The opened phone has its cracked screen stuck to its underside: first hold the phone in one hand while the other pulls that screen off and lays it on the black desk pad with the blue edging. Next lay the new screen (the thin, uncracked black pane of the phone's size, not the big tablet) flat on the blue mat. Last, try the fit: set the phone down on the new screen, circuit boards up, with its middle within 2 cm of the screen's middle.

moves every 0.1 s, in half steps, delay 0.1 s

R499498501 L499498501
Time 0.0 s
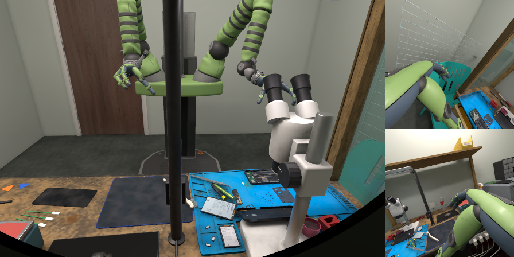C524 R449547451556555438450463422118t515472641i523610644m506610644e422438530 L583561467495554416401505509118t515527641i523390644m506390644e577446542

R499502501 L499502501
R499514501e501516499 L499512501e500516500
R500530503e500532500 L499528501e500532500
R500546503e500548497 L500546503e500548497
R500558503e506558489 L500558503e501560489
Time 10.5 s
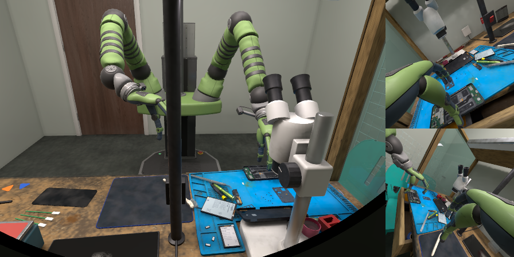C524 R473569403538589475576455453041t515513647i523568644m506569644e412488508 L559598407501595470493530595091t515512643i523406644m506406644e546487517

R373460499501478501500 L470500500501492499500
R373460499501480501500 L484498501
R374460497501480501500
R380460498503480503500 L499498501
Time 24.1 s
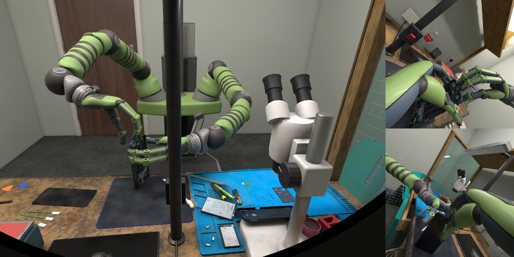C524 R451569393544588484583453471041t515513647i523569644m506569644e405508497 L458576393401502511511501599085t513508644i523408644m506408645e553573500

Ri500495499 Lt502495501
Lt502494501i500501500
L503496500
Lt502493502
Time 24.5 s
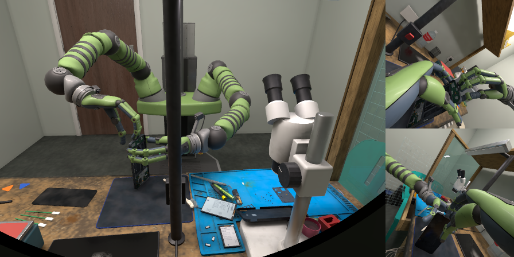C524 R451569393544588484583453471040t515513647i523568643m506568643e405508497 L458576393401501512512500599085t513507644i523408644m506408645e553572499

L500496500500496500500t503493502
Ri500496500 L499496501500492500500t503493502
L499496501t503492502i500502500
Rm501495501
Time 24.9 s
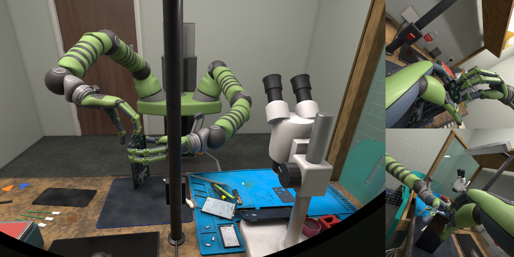C524 R451569393544588484583453471040t515513647i523568644m506568643e405508497 L458576393400501509509500600084t514506644i523408644m506408645e555573500

Ri500497500 Lt503492503
Lt503492503m500502500
Rm500495500 Lt502497501m500502499
Lt501491501i500508499m500505498
Lt501481503i499515498m500508498
Ri499498500 Lt501475504i499516498m500508498
Li499516499m500509499
hold
Rm500496500 Lt503477504
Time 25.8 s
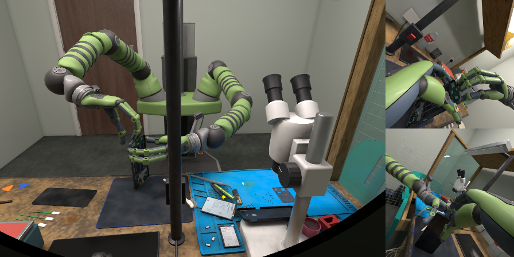C524 R451569393544588484583453471040t515513647i523568644m506568644e405508497 L458576393400501509509500600080t513504645i523409644m506409644e555573500

hold
Ri500498500
hold
R498524504i500498500
R500516503
R500504503
R501496501
R500490500
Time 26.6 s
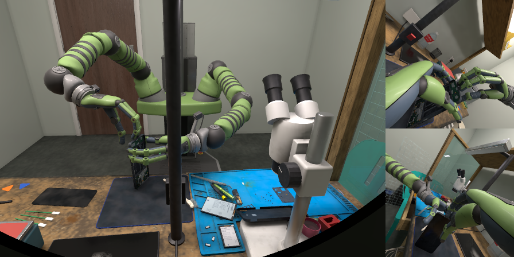C524 R450568392543589485584454471040t515513647i523568644m506568644e405508497 L458576393400501509509500600079t514503646i523409644m506409644e555573500

R497490497501502504500
R495492494500504503500i500501500 Lt501480503i499518499m500510499
R495496494i500502500m500502500
R495500494500504500500m500504500
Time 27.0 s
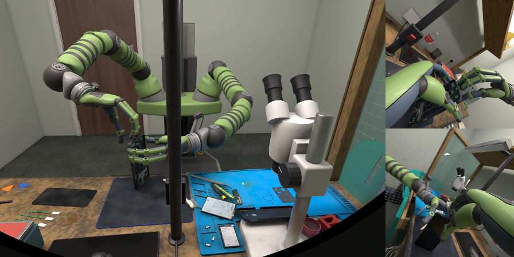C524 R450567391542590485584456469038t515513647i523567644m506565644e406508497 L458575393400501508508500600079t515502646i523408644m506408644e555573500

R496506496
R497510500
R499516501
R498522504
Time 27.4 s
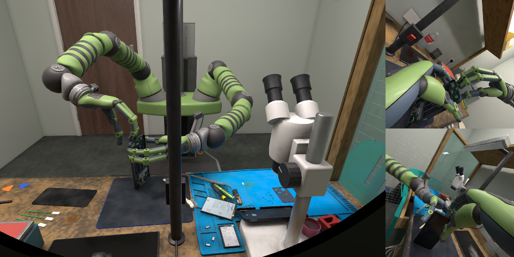C524 R449568390542590484584455468040t515513647i523568644m506569644e406509496 L458575393400501508508500600079t514502646i523408644m506408644e556573500

R498530504
R497536503
hold
R499534501m500497500
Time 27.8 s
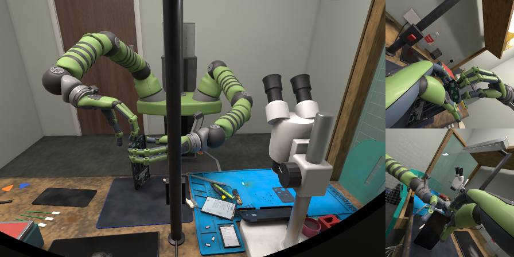C524 R449569390543588483583453469043t515513647i523571644m506571643e405510496 L458575393400501508508500600079t513502646i522408644m506408644e555573500

Ri500496501m499496501 Lt503482502i499519498
Ri499495500m499495501
L497496503
Ri499494500m500494501 Lt502486503i499514499m500508499
Rm500494501 Lt500495501i500505500m500503500
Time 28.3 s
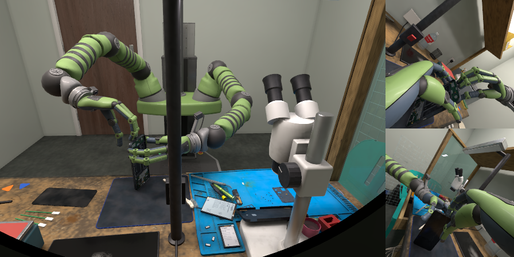C524 R449569390545588483582452469043t515513647i523571644m506571643e405510496 L458575393400501508508500600080t514503645i522408644m506408644e555573500

Ri499494500m500494501 Lt500500501i500499500m500499500
Lt500501502
Ri499494500m500494501
hold
Ri499494499 Lt500500498
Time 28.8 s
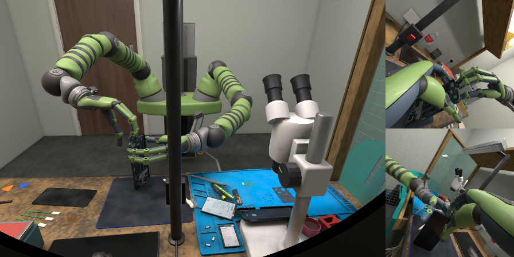C524 R449569390545588483582452469042t515513647i523570644m506570644e405510496 L458575393400501508508500600082t513503647i522406644m506406644e555573500

Ri499494499m500494500 Lt500499498i500502500
Ri499494499m500494500 Lm500502500
hold
Ri499494499m500494500 Li500503500
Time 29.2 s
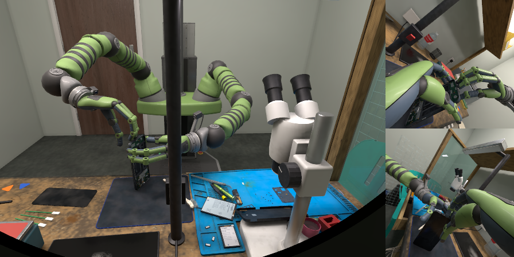C524 R449569390545588483582452469041t515513647i523569644m506569643e405510496 L457575393400501508508500600083t513504645i522406644m506406644e555573500

hold
Lt500498501
Lt500497501m500503500
Lt500499502i500501500m500501500
Rm500495501 Lt500502499
L500498500t500500499m501500500
L499498499t500504499
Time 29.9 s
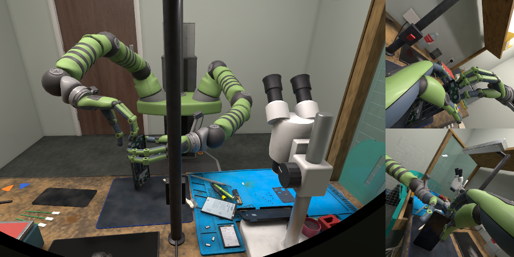C524 R449569390545588483582452469040t515513647i523568644m506568643e405510496 L457575393400501508508500600084t513505645i522406644m506406645e555573500

L499500499
L499500499500504500500t500499501
Lt500501501i500500501m499499500
Ri499495500 L499500501t500500501i500499500
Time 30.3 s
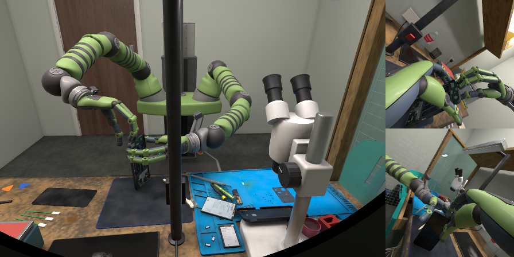C524 R449569390544588482582452469040t515513647i523568644m506568643e405510496 L457575392400501510510500600085t513506646i522407644m506406645e553572499

Lm499498500
Ri499496500 Lt501505499i500498499
Rm500496501 Lt501507498m500499499
Lt501507498
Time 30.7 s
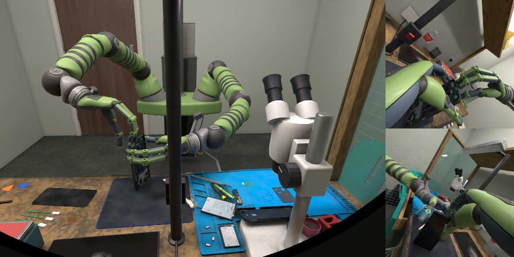C524 R449569390545588482582452469040t515513647i523568644m506568643e405510496 L457575393401501510510500599091t514511646i522405644m506404644e553572499

Li501499500
Lt501503500
L500500500t501502500
hold
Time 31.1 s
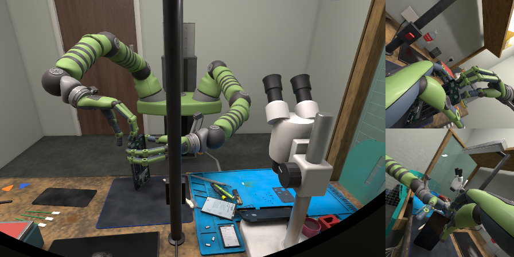C524 R449569390545588482582452469040t515513647i523568644m506568643e405510496 L457575393401501510510500599096t515515645i523404644m506404644e553572499

hold
Lt500500499
Lt500499500
hold
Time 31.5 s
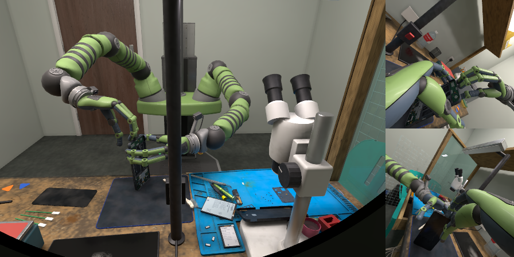C524 R449569390545588482582452469040t515513647i523568644m506568643e405510496 L457576392401501510510500599096t515515645i523404644m506404644e553572499

Rm500497501
L499498501500502500500
Ri500496499 Lt500499501i500502500m501503500
L497498503t500494498i500505500m501505500
Lm500505500
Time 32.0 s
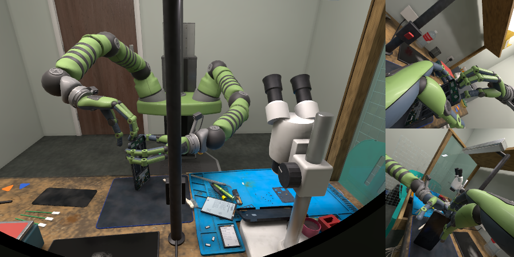C524 R449569390544588482582452469041t515513647i523569644m506569643e405510496 L457576392401501511511500599094t515515645i523405644m506406644e552572499

L500500503i500505500m500505500
Rm500497502 Lt500501499i500499500m500499500
Ri499496500 Lt500498498i500499500m500499500
Lt500496499
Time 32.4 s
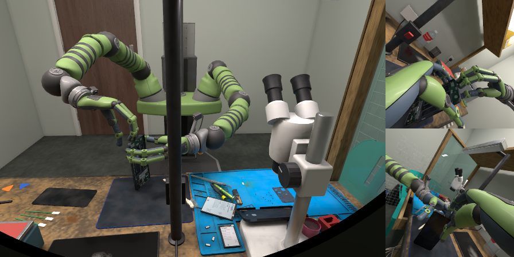C524 R449569390544588482582452469041t515513647i523568643m506569643e405510496 L457576393401501511511500599089t515511643i523407644m506406644e552572499

Lt500497500
Lt500497500
hold
Lt500497501i499504500m500502500
Lt500488504i499511500m500506500
Lt500478505i499517499m500510499
Rm501496502 Lt500476505i499518499m500510499
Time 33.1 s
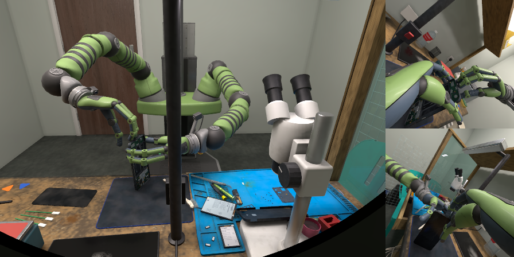C524 R449569390544588482582452469041t515513647i523569644m506569643e405510496 L457576393401501511511500599079t515502646i523408644m506408644e552572499

hold
Ri499495499 Lt501480503i499518499m499510499
Lt501482502
Rm500496502
Ri500496500
hold
R501534504505500509500
R505534503506500513500 L504500499500502503500
R510536502509500516500m499496502 L509500498500502506500
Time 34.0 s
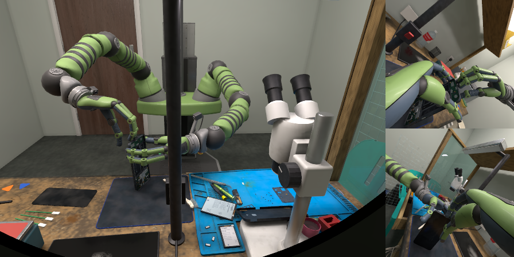C524 R449569390544588482582452469040t515513647i523568644m507569644e405510496 L457576393401501511511500599079t515502646i523409644m506408644e552572499

R507538502509500516500 L513500496502500509500
R503544503508500515500 L514500495504500507500
R495548507 L514500495503500506500
R491552508 L514498495
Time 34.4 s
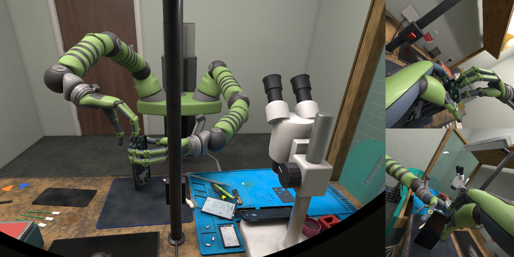C524 R450568390540590483584456468042t515513647i523570644m506570644e407510496 L458576392401497511511499599079t515502646i523409644m506408644e551574499

L513498496t500482502
Rm500492501
R493550507i500490498m500490500 L510498496
Ri500489498m500488500
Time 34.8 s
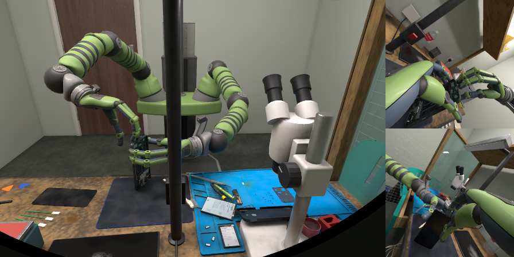C524 R450569390541590483584456468046t515513647i523573645m506574645e407510496 L459575392401496512512499599080t514503645i523409644m506408644e551574499

Ri500488497m499487499
R493550507i499487497m499486499
R488550508i499486497m499485499 L514498495
R484552509i499486497m499485499 L520500493
Ri500485497
Rm500483498
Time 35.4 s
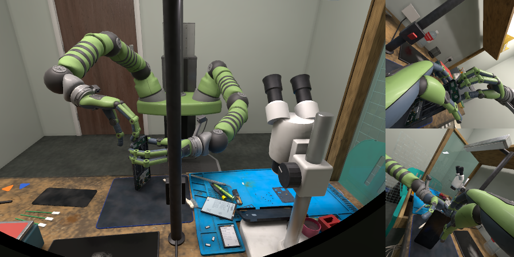C524 R449569390541589483584455468043t515513647i523565643m505577645e406510496 L459575392401496512512499599080t514504645i523409644m506408644e550574499

Ri500504501m500475496
Ri500509502m500472495 L513498496
Ri500509502m500470494
R490548507m500468493
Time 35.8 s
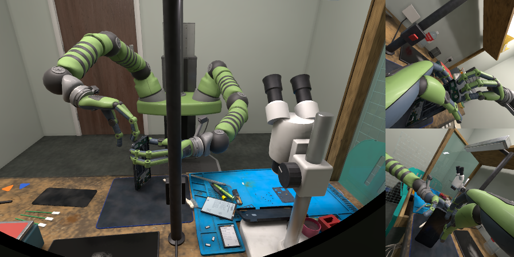C524 R449569390541589482584455469045t515513647i523565643m506580646e406510496 L460575392401496512512499599080t514503645i523409644m506408644e550573499

R487550509m500467492 L519500494
R482552510m500465491 L523500493
Rm500463490 L525498491
Rm500487496
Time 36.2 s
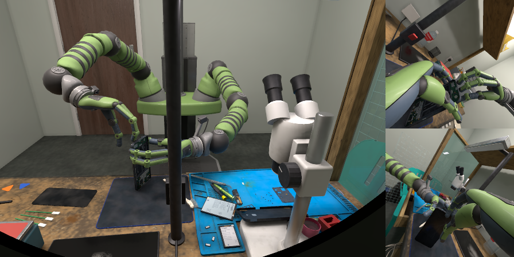C524 R446575391539591484585458467033t515513647i523568644m506554640e406511495 L462576390401496512512499599080t515504645i523409644m506408644e551573499

Rm500514505 L503496503500500500500
Rm500521507 L501498504
Rm500515504
R500494503t500499500i500502500m500509502
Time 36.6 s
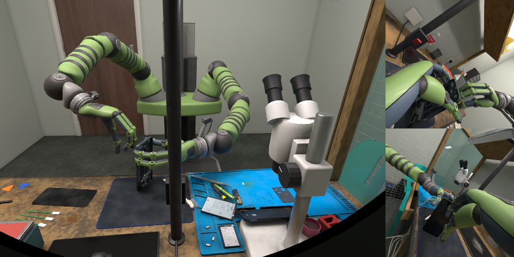C524 R446576391537592486586461467037t515513647i523568644m506561642e406511496 L463575390401496511511499599080t514503645i523409644m506408644e551573499

R500476503t500498499i500503500m500506500 L496498504497500497500
R501456501t500501500i500499500m500501500 L493498504497500494500
R507444499499500499500i500499500 L491498505496500490500
R513448494499502499500t500501500 L491498505496500490500
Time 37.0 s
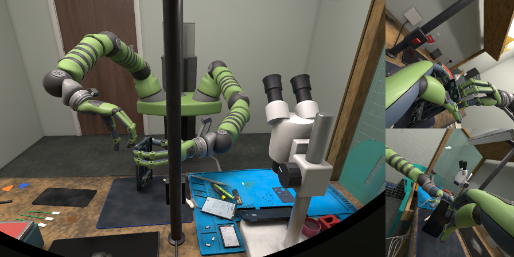C524 R446573391537592486586461467043t515512646i523570644m506570644e407509496 L462575390401497511512499599080t514503645i523409644m506408644e551573499

R522464488497504497500 L491498505495500491500
R528482486497504494500 L491498502496500493500
R526498487 L494498503497500494500
R519506491499502496500 Lt501482503m501509499
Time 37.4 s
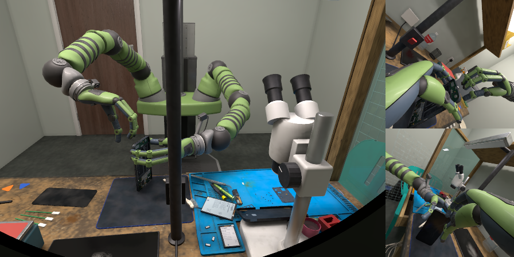C524 R450566389538591484584459466041t515513646i523569644m506569644e409509496 L460576391401503512512501599080t514503645i523409644m506408644e552570499

R509504495
hold
R501500501
hold
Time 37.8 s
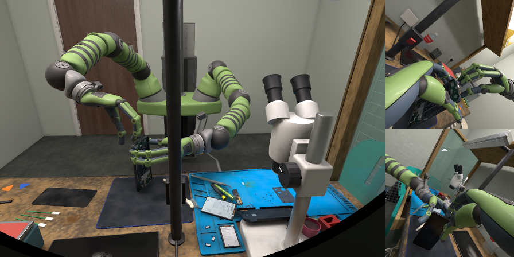C524 R452567388539590484584457466041t515513646i523569644m506569644e409510495 L460576391401504512512501599080t515503645i523409644m506408645e552570499

hold
hold
hold
L501498504
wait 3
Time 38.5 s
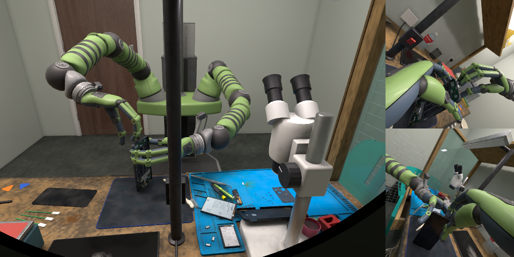C524 R452567388539590484584457466041t515513646i523569644m506569644e409511495 L460576391401504511512501599080t515503645i523409644m507408645e552570499

R500502503
R498506504
R498514504
R498518504
R497524505
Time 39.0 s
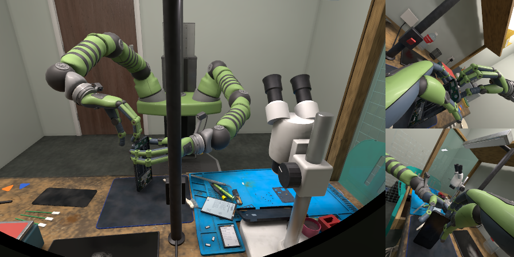C524 R452568388540590483583457466041t515513646i523569644m506569644e409511495 L460576391401504511512501599080t515503645i523409644m507408645e552570499

R494534505i500499500
R493542507 L501498501
R493550507i500495500 L503498500
R494550505i500492500 L503498500
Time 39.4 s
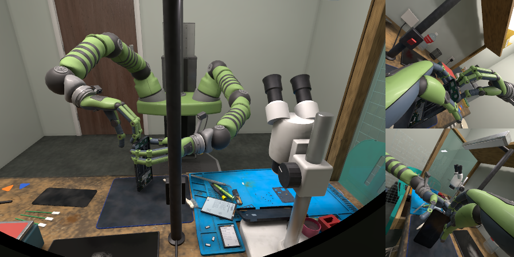C524 R451569388541589482583455466044t515513646i523575644m506569644e408511495 L461576391401505511511501599080t515503645i523409644m507408645e552570499

R491548505i499488500 L503498500t502483503
R482546510i499484499 L511498498
R474544516i498480499 L520498493
R475542514i498475497 L520498493
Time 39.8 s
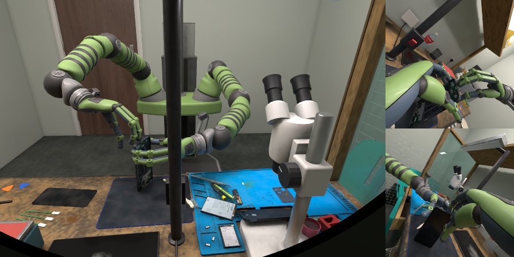C524 R449571389544588482581452466049t515513646i524585645m506569644e405511496 L461576390401504512512501599080t515503645i523409644m507408645e551570499

R482538510504500513500i498468496
R488536508i498461493 L519496494
Ri497457492
Ri496454490
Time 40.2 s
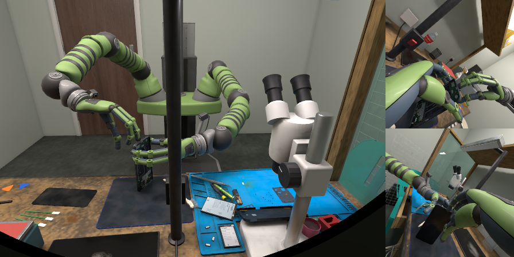C524 R447571389544588481581452466051t515513646i524590646m506569644e405510496 L462576390401505513513501599080t516504645i524409645m507409645e551570498

Ri496451487
Ri496450486
Ri495451485
Ri495453485
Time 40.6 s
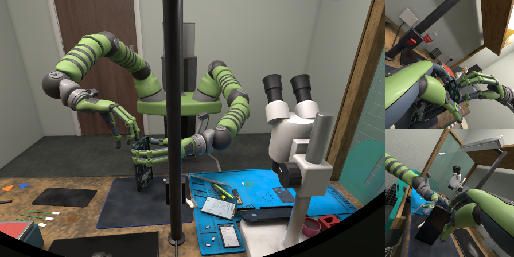C524 R447570389545587481580452466043t515513646i525574644m506569644e404510496 L462576390401505512512501599071t516499646i523415644m507412644e551570498

Lt500478501i499513497m499512498
Ri501511505 Lt499479500i499512497m499513498
Ri502518509 Lt500479499i500512497m500513498
R501496504t500502500i502520509 L501498504t499512498i502498503m500499502
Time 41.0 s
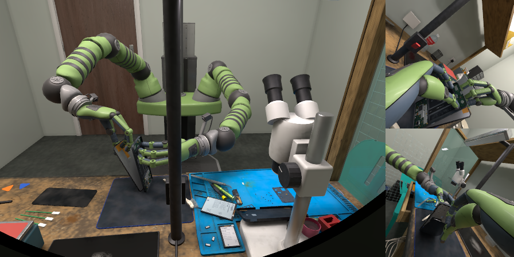C524 R446576390540590483583457465030t515512646i521547636m506568644e406511496 L464576389401505512512501599025t516471648i521435641m506428642e552570499

Rt500501500i501516505 Lt499512498i502498503m500501502
Ri501510503 Lt499505499i501499503m500503502
Ri500506501 L500498503t500497499i500504500m500505500
Lt500495500i500504500m500505500
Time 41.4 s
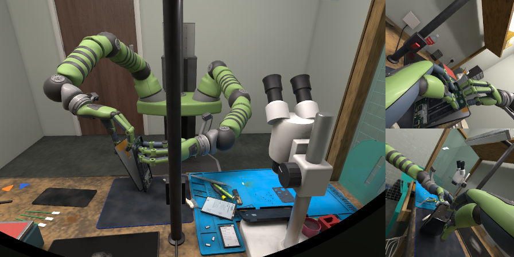C524 R446576390539590483584457465038t515514646i523566643m506568644e406510496 L464576389401505512512501599033t515480647i523435644m506430644e552570499

Ri500501500 Lt500495500i500505500m500505500
Lt500495500i500504500m500505500
Lt500496500i500505500m500505500
Lt500496499i500505500m500505500
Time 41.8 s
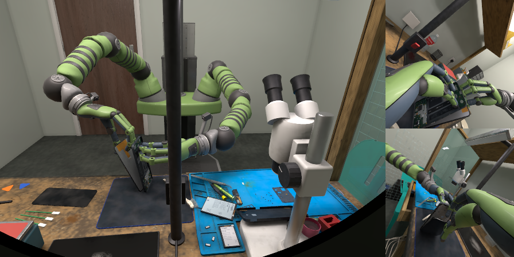C524 R446576390539590483584457465040t515514646i523568643m506568644e406510496 L464576389401505512512501599019t515472647i523441644m506437644e552570499

Lt500496499i500505500m500505500
Lt500496499i500505500m500505500
Lt500495499i500505500m500505500
Lt500495499i500505500m500505500
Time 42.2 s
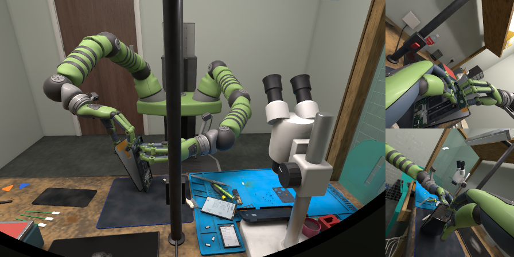C524 R446576390539590483584457465040t515514646i523568643m506568644e406510496 L464576389401505512512501599006t515466646i523447644m506443644e552570499

Li500505500m500505500
L503496503t499510501i500495500m500499500
L511496503t499517501i501489500m500492500
L518496502500498500500t500521501i500483500m500486500
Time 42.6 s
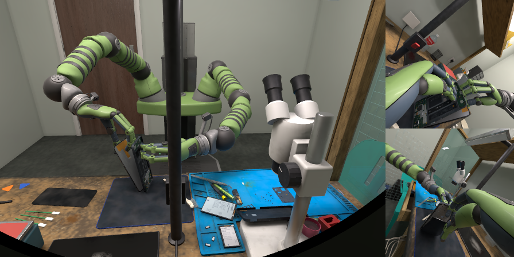C524 R446576390539590483584457465040t515514646i523568643m506568644e406510496 L464576389401505512512501599000t515464646i524450644m506448644e552570499

L520498501499494499500t500519500i499483500m500486500
R500498503 L515502502499486496500t500519499i499483500m500485500
L508506506498478491500t500518498i500483500m500484500
L507512507498472489500t500518497i500483500m500483500
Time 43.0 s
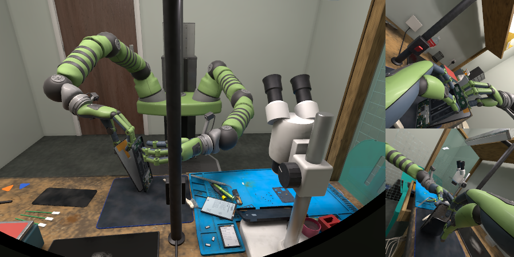C524 R446576390539590483584457465040t515514646i523568643m506568644e406510496 L467576389400506507507502600051t515492646i523426644m506428644e559570500

L505514509496468487500t500517497i500483500m500481500
L505516509496468487500
L504512507496474490500
L503508506499482493500
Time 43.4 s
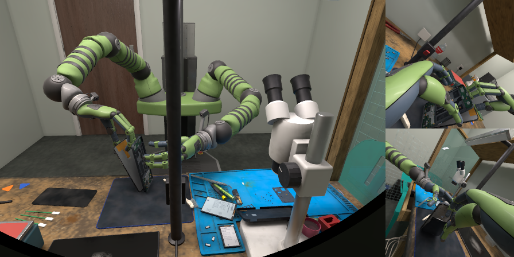C524 R446576390539590483584457465040t515514646i523568643m506568644e406510496 L468579389402513488488504599090t515511643i523407644m506407644e569568503

hold
hold
hold
hold
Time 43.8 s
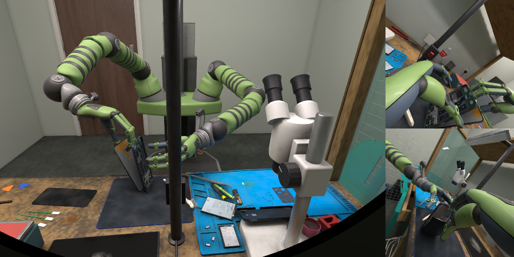C524 R446576390539590483584457465040t515514646i523568643m506568644e406510496 L468580389403515482483504598091t515512643i523406644m506406644e570566503

hold
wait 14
L484500506497500500500
L468504507
L459506508
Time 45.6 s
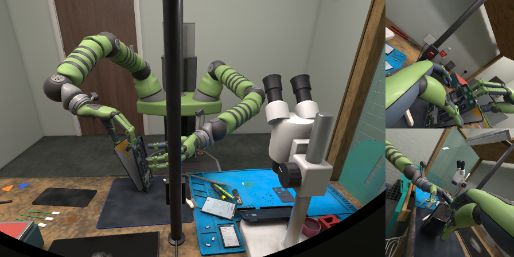C524 R446576390539590483584457465040t515514646i523568643m506568644e406510496 L467580389403515482483505598091t515512643i523406644m506406644e570566503

L461504505499500499500
L466502507
L470502505
L480502505
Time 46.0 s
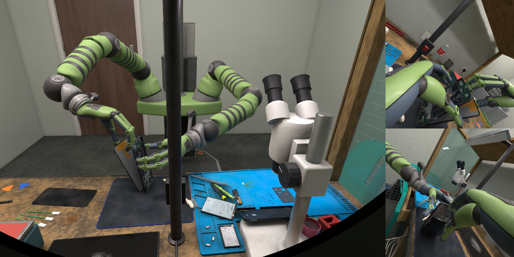C524 R446576390539590483584457465040t515514646i523568643m506568644e406510496 L460582390403516482483506598091t515512643i523406644m506406644e566567502

hold
hold
Lt500497501i500502500m500503500
Lt500495501i500505500m500505500
Lm500505500
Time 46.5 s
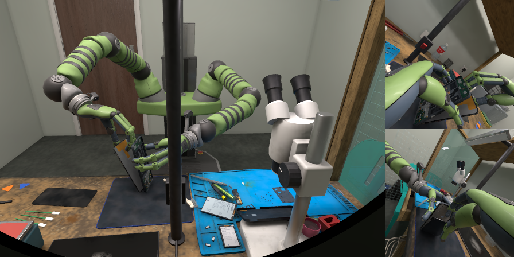C524 R446576390539590483584457465040t515514646i523568643m506568644e406510496 L459582390403516482483505598090t515512643i523407644m506407644e565567501

Lt500501500i500500499m500501500
Lt500492503i499505500m500503500
Lt501482505i499512500m500506499
Lt501474505i499518499m500509498
Lm500510498
